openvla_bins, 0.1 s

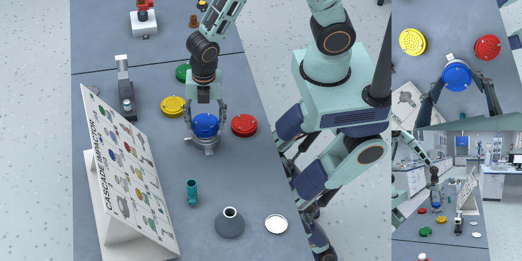R 28 -23 1623, 3 67 74, 100 1 -6, 78. Base. Camera 2068, -3 -67 -74

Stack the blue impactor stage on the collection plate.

128 128 129 128 128 128 127 128 128 128
